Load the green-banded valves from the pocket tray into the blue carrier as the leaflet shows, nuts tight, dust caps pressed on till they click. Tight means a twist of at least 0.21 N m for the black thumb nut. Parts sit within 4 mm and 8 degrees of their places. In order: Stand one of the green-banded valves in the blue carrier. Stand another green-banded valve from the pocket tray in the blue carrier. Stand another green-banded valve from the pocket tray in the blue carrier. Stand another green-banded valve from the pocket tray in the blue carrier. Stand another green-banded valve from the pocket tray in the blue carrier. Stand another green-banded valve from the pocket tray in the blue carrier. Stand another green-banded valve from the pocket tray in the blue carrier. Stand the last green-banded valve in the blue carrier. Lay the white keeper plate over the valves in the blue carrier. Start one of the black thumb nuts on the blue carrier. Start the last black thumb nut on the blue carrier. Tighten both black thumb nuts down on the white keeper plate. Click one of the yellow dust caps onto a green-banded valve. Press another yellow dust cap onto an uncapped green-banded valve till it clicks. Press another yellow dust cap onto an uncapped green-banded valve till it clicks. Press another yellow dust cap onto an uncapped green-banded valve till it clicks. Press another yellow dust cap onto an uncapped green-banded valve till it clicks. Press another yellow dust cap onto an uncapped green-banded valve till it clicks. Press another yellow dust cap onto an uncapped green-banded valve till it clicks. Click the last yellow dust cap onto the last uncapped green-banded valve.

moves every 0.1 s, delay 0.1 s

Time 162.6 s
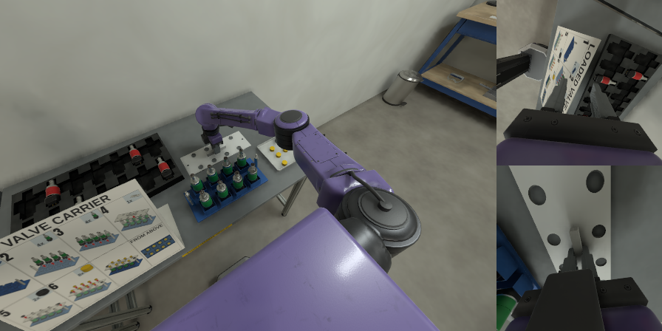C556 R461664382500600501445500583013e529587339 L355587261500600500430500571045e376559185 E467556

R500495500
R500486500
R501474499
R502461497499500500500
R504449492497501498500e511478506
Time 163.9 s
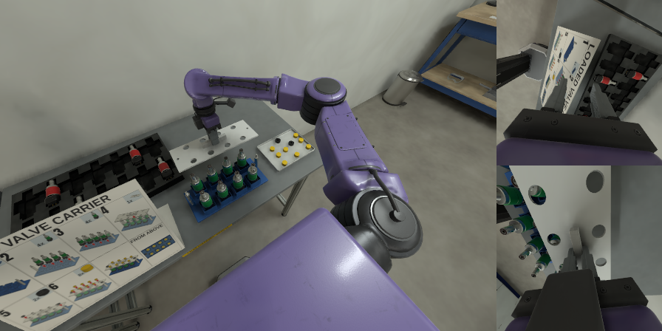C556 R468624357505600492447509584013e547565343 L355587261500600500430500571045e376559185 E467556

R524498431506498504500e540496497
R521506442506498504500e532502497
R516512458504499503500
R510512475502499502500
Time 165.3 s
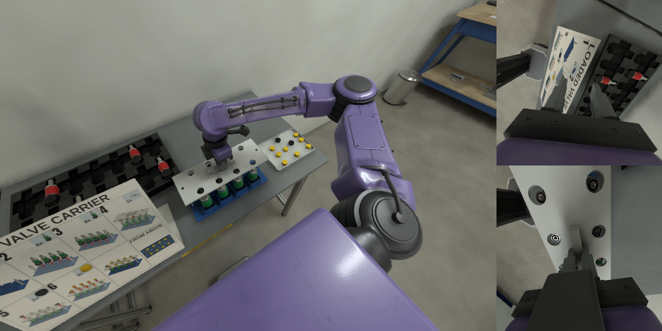C556 R476629335500600500445500583013e560565342 L355586261500600500430500571045e376558185 E467556

R500515500
R500512500
R500507500
hold
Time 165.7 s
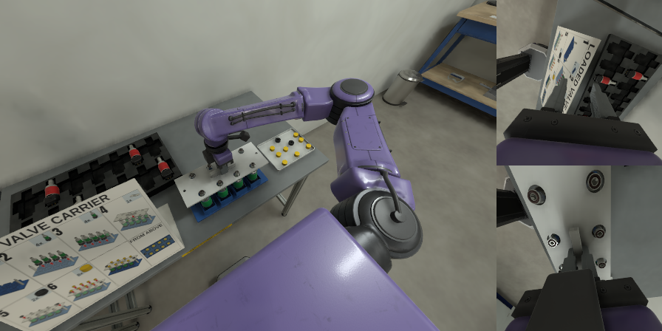C556 R476633335499600500445499584013e560567342 L355586261500600500430500571045e376558185 E467556

R500503500501500498500
hold
R500502500
hold
R500503500
R500505500
R500506500
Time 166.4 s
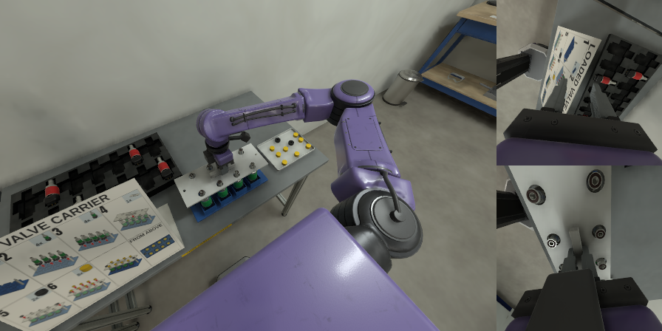C556 R476634335498600500445499584013e560568342 L355586261500600500430500571045e376558185 E467556

hold
R500504499
hold
hold
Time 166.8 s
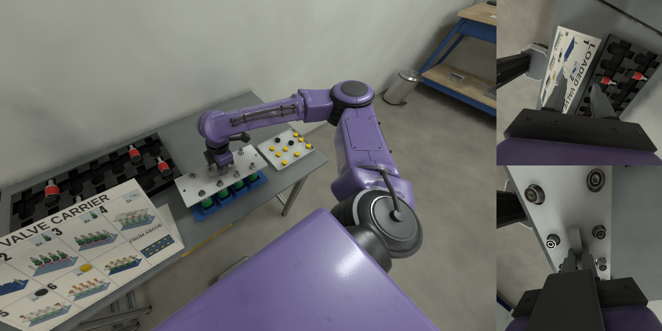C556 R476635335498600500445499584013e560568342 L355586261500600500430500571045e376558185 E467556

R500498499
R500493499e497500501
R500489499e496497501 Le500498500
R499487499
R500490499
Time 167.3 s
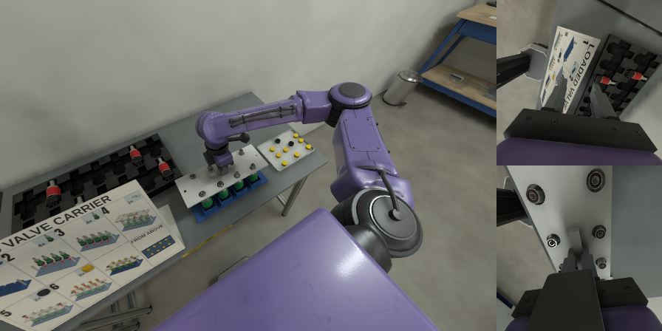C556 R476634335500600501445499584013e559568342 L355587261500600500430500571045e376559184 E467556

hold
hold
hold
hold
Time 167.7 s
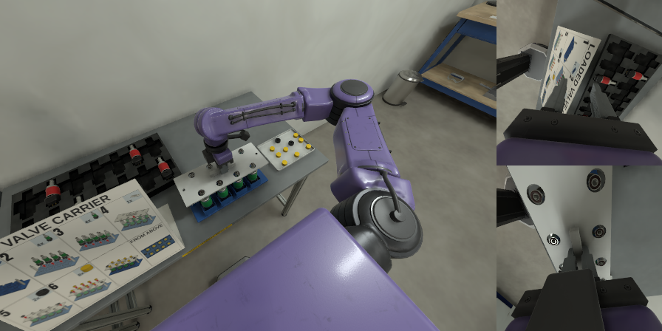C556 R476632335500600501445499584013e560567342 L355587261500600500430500571045e376559185 E467556

hold
R500502501501500498500
R500506501502499496500
R500508501
R500508500
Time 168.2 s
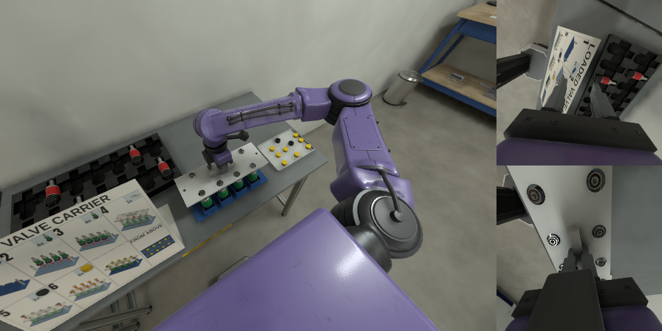C556 R476633335503600502445500583013e557567343 L355587261500600500430500571045e376559185 E467556

R500506500
hold
hold
hold
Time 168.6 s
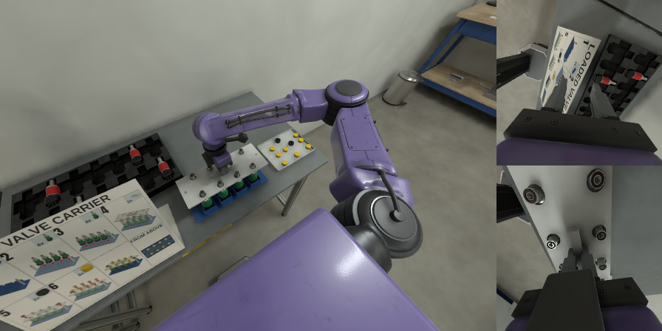C556 R476635335504600503445500583013e557568343 L355587261500600500430500571045e376559185 E467556

hold
R500505500
R500510500
R500511500
R500507500500500500522
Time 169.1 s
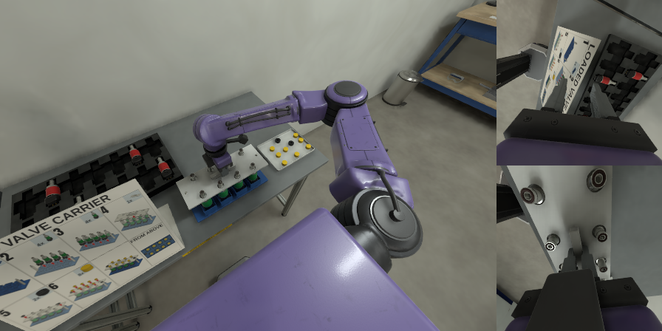C556 R476638335504600503444500583013e557569343 L355587261500600500430500571045e376559185 E467556

hold
hold
hold
R500498500
R500487500
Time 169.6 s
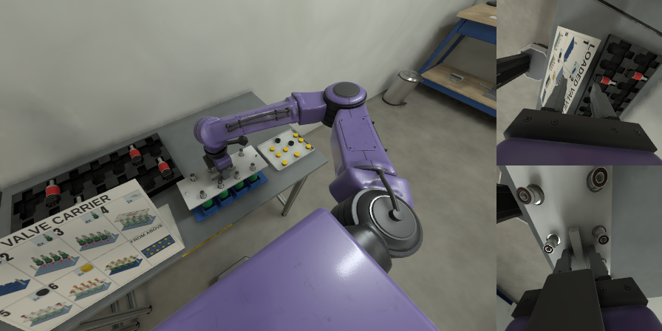C556 R476638335504600503444500583035e557569343 L355587261500600500430500571045e376559185 E467556

R503475502e506491499
R514464513500501500500e518486496
R528460527499504501500e532489493
R543467543499513501500e546490488
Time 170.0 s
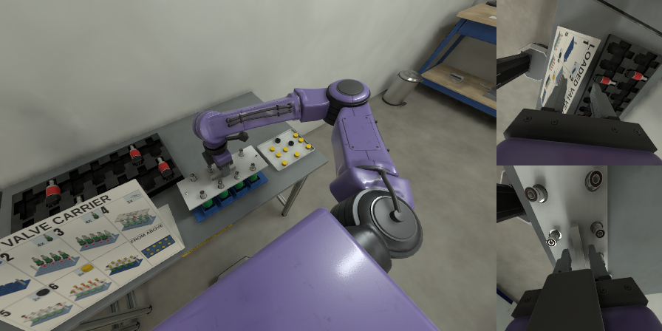C556 R478631337503600503445500583035e562566342 L356587261500600500430500571045e376559185 E467556

R553478554498523501500e552496485
R559493561499533501500e550502483
R560504564499539501500e544507483
R560515564500543501500e537510484
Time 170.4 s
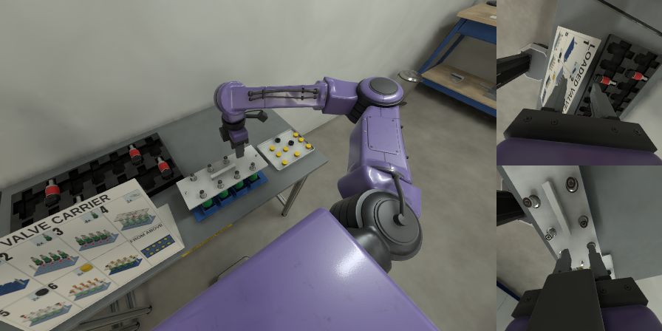C556 R494623354502600500467500595035e577565337 L355586261500600500430500571045e376558185 E467556

R559524563500544500500
R558531562500545500500
R557536561501545500500
R555541559501544500500
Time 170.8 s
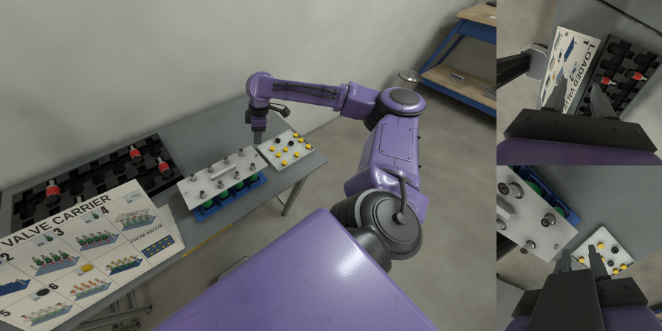C556 R513631374501600499516501599035e585569333 L355587261500600500430500571045e376559185 E467556

R553545557501543500500
R548546551501541501500e498513502
R542545543502537500500e494514503
R530539531502530500500
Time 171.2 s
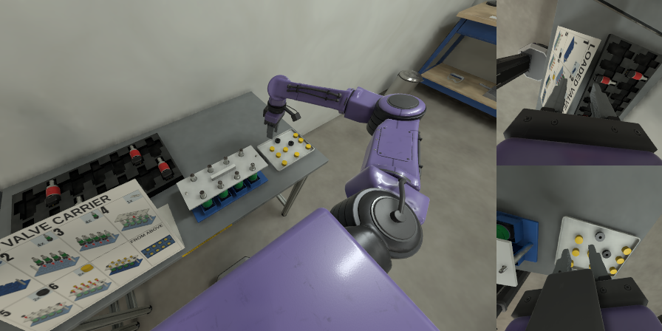C556 R529645392500600499559501581035e585572333 L355587261500600500430500571045e376559185 E467556

R520531520502522500500
R510520510501513500500
hold
hold
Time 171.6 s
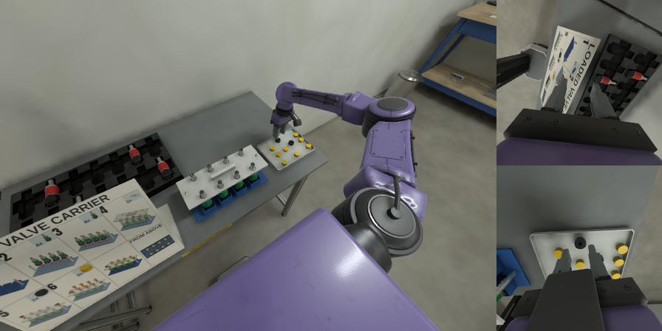C556 R536654398500600500577500564035e583574334 L355586261500600500430500571045e376558185 E467556

hold
hold
R499508500
R499516500
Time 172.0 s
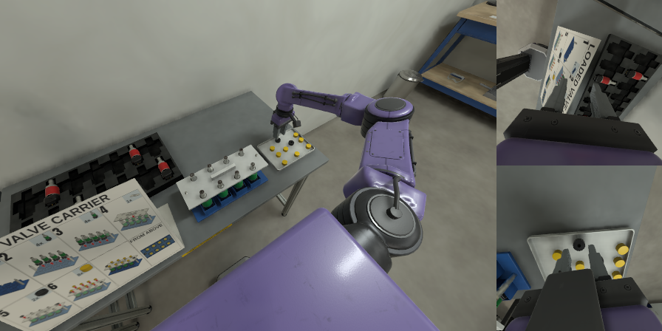C556 R536655399500600500577500564035e583574334 L355586261500600500430500571045e376558185 E467556

R499522500
R500523500
R499520500
R500516500
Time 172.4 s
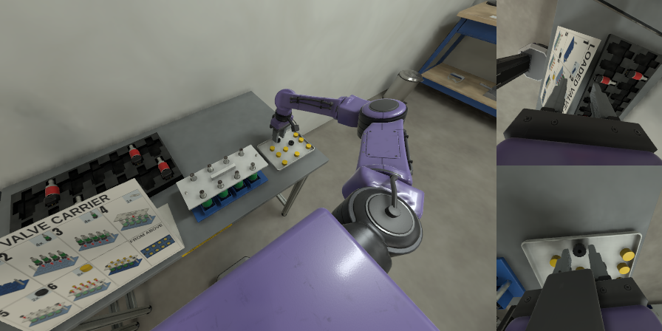C556 R536662399500600500577500564035e581576335 L355586261500600500430500571045e376558185 E467556

R500510500
R500505500501500500465
hold
hold
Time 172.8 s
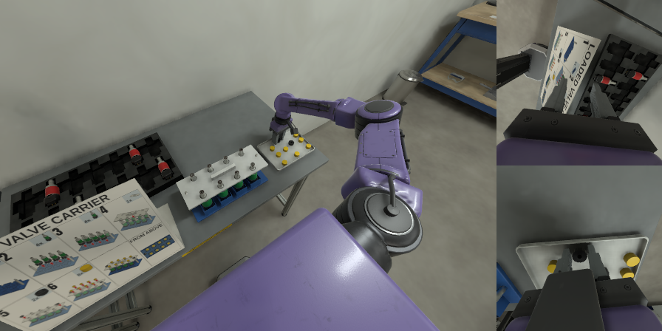C556 R536664399500600501577500564027e581576336 L355586261500600500430500571045e376558185 E467556

hold
R500498500
R500489500500498500500
R499477499500494500500
R495465495500482500500
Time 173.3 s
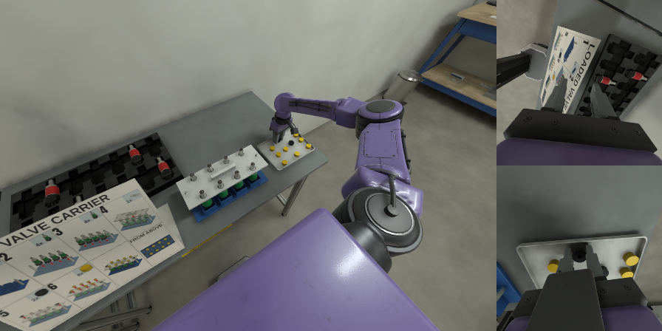C556 R536662399500600501576499565027e581575335 L355586261500600500430500571045e376558185 E467556

R490458490499468500500e512492494 Le500500499
R481453481499454500500
R473450474499445501500
R466451467499440501500
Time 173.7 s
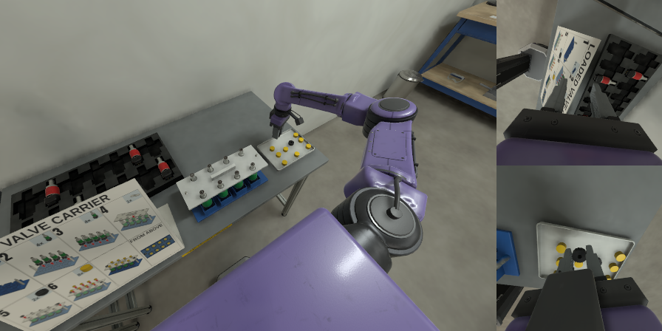C556 R531648394499600501542500591027e585573333 L355586261500600500430500571045e376558185 E467556

R461454463499438501500
R456458459500437501500
R452462456500437501500e494495504
R449467453500437501500
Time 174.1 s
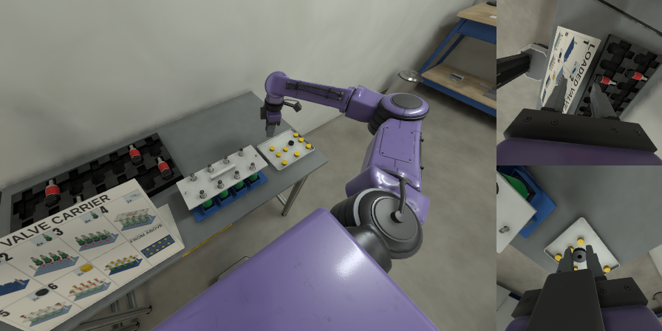C556 R518634382498600500475500597027e586569333 L355586261500600500430500571045e376559185 E467556

R447471451500437501500
R445475449500437501500
R443478448501437501500
R442483446501437501500e466496515
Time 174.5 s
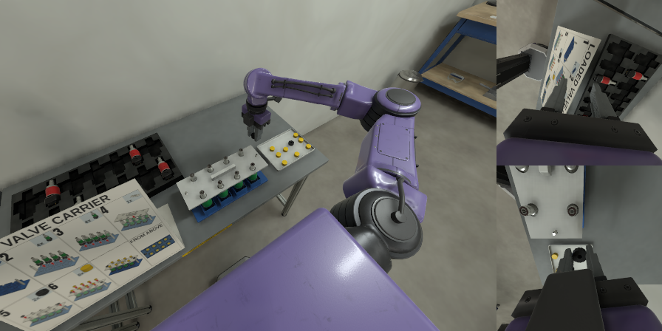C556 R500625366498600499418499558027e580567336 L355587261500600500430500571045e376559185 E467556

R440486445501438501500e459498516
R439490443501438501500e452502516
R438493442501438500500e445503515
R437497441501438500500e439504512
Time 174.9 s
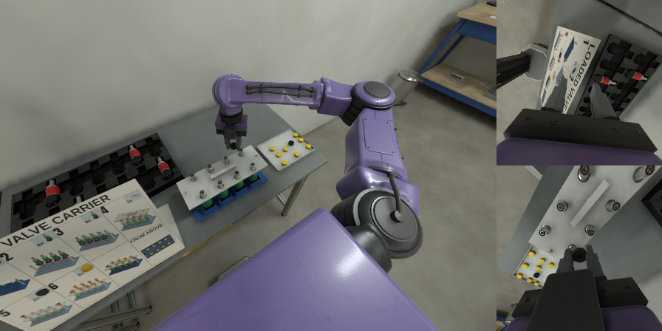C556 R481621348499600499400499492027e565567341 L355587261500600500430500571045e376559185 E467556

R436500440501438500500e436507509
R436504440501438500500e430511504
R437505442501438501500e430513499
R444508447501441501500e436516494
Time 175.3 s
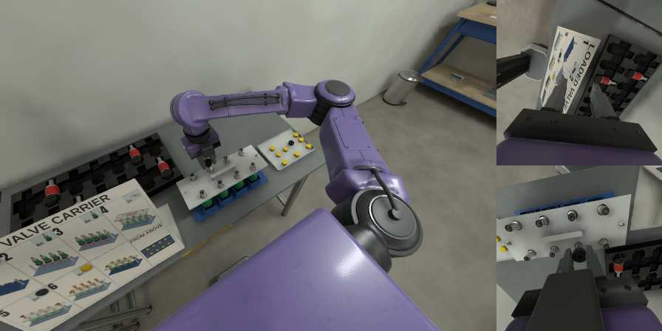C556 R461622329500600500429500430027e543570343 L355587261500600500430500571045e376559185 E467556

R451508454501445501500e442518490
R464507466501454500500
R476507477500464500500
R487508489500477501500
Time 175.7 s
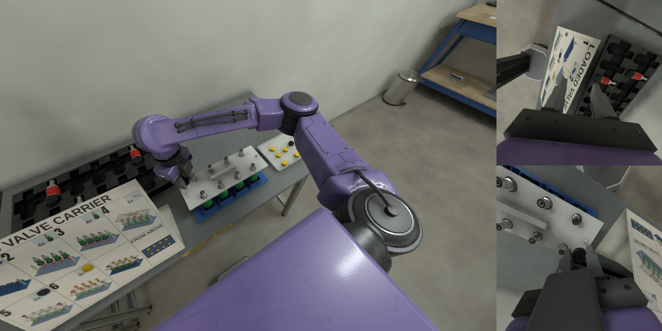C556 R447625316501600501477501403027e527575340 L355587261500600500430500571045e376559185 E467556

R495509495500487501500
R499507499
R500504500
hold
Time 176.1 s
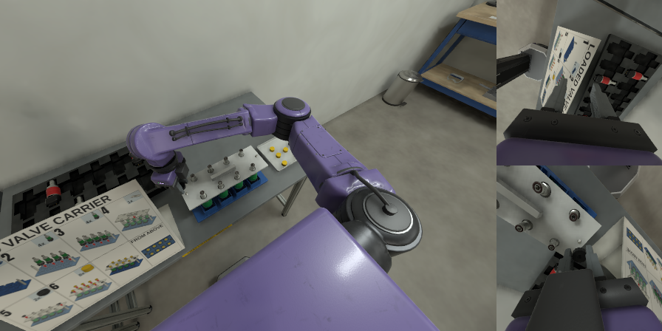C556 R446627315500600501488501401027e526577339 L355587261500600500430500571045e376559184 E467556

hold
hold
hold
R501510500
R501519500e501515499
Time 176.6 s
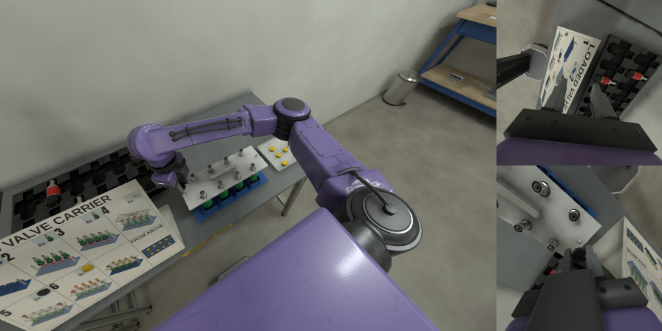C556 R446627315500600501488501401027e526578340 L355587261500600500430500571045e376559185 E467556

R502525500
R501523501
R501518501
R500514500
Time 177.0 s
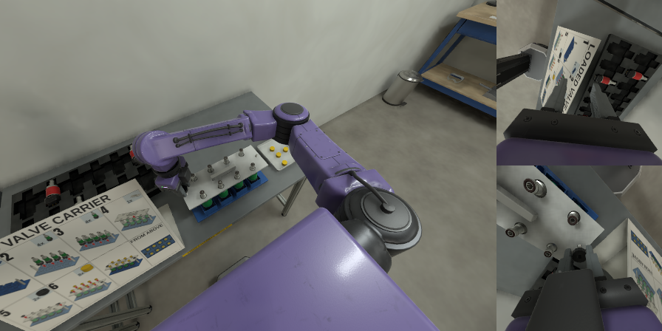C556 R446634315500600501488501401027e526582339 L356587261500600500430500571045e376559185 E467556

R500509499
hold
hold
hold
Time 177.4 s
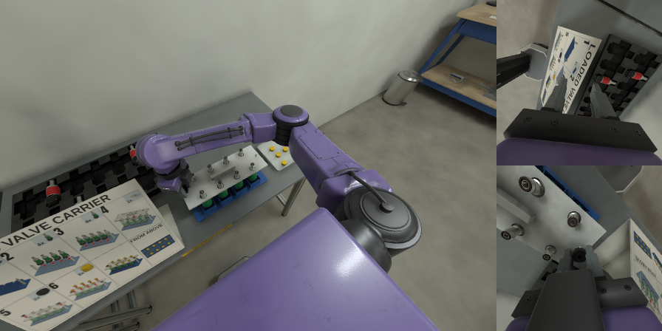C556 R445635315499600501488501401027e526582340 L355587262500600500430500571045e375559185 E467556

R501504500
R501501499
hold
R502503499
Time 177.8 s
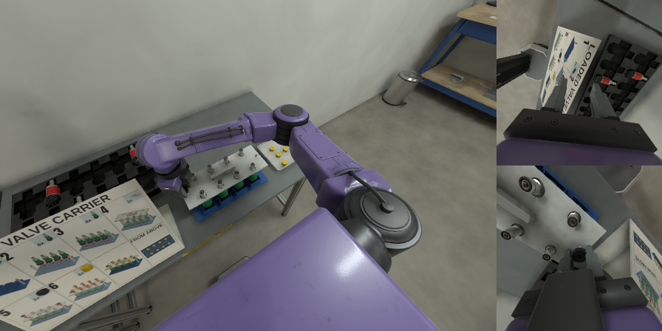C556 R446635315500600501488501401027e527582339 L355587261500600500430500571045e376559185 E467556

R502506499
R502508499
hold
hold
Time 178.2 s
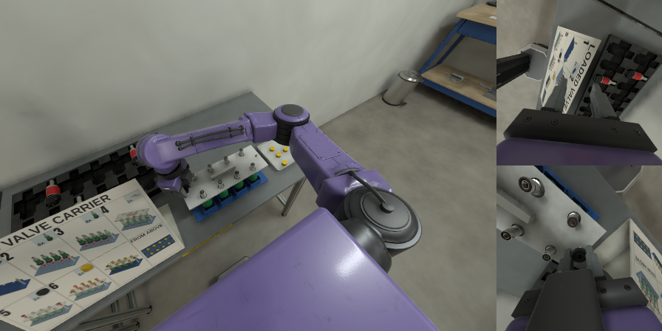C556 R446636315500600501488501401027e526582340 L355587262500600500430500571045e376559185 E467556

hold
hold
hold
R500501500500524500500e499498500
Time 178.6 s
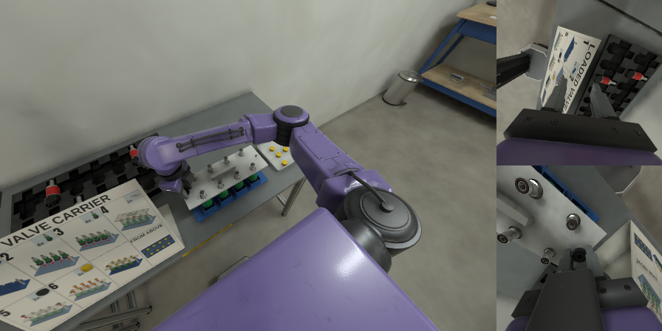C556 R446636315500600501488501401027e527583339 L355587261500600500430500571045e376559185 E467556

R500501500499548500500
R500502500499568500500e499482502
R500502500500575500500e499479502
R500502500500577500500
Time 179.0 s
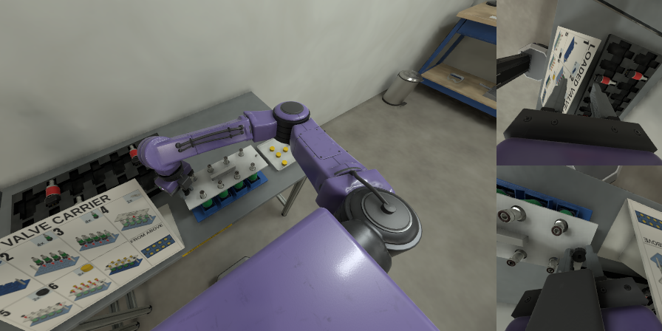C556 R446637315500600501434500425027e526578340 L355587262500600500430500571045e376559185 E467556

R500502500500578500500e499479501
R500502500499578500500e498481501
R500502501500578500500
R500502501500578501500e498479499
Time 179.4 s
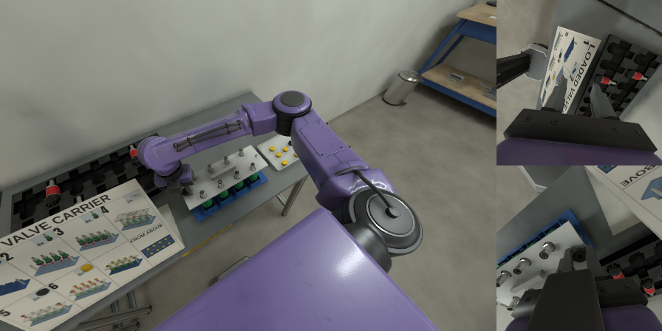C556 R446636315500600501400500500027e525571340 L355587261500600500430500571045e376559185 E467556

R500502501500578501500
R500502501500578501500e499478498
R501502501500578501500e498477497
R501502501500578500500e497478496
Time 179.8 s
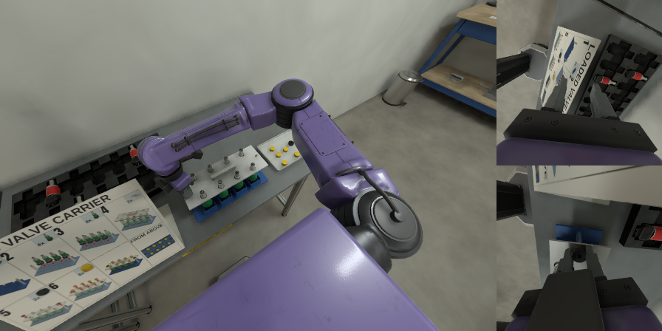C556 R446637315500600500435500576027e524564339 L355587262500600500430500571045e376559185 E467556

R501502501500578500500e496478495
R501502501500578500500
R501502500500578500500e495476493
R502502500500578500500
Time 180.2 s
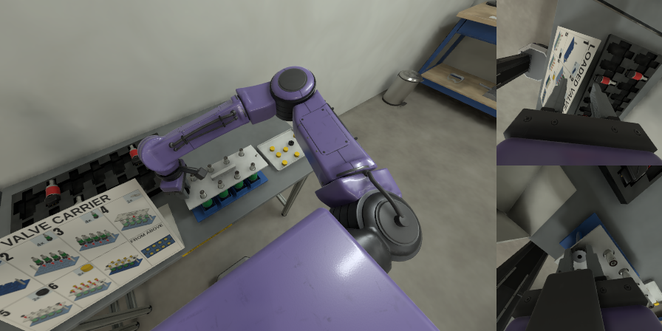C556 R446636315500600501515499599027e523556337 L355587261500600500430500571045e376559185 E467556

R502502500500579500500e494476491
R502502500500578500500
R502502499500578500500e493475488
R502502499500578501500
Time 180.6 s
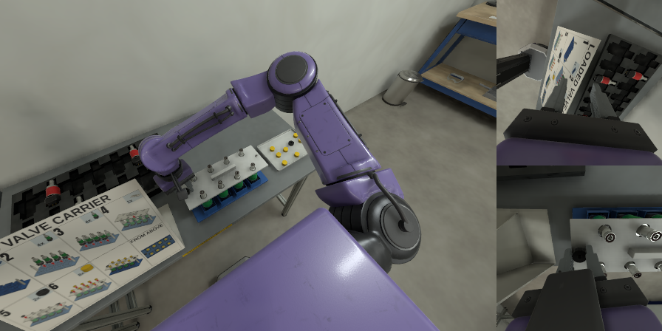C556 R446637315500600501585500553027e521548334 L355587261500600500430500571045e376559185 E467556

R502502499500578501500e491474484
R501502499500578501500
R501502499499574500500e490476482
R501502499499554500500
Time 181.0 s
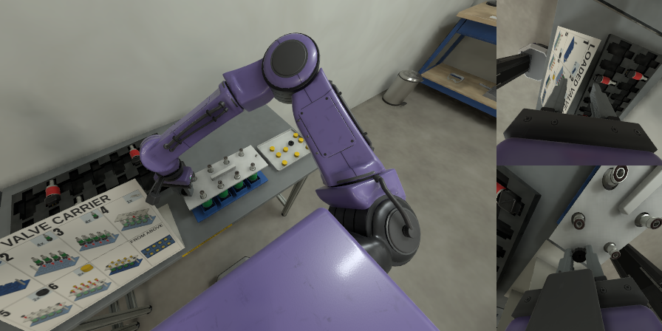C556 R446637315500600501596500471027e517539328 L355587261500600500430500571045e376559185 E467556

R501502499500531500500
hold
R500502499500504500500
hold
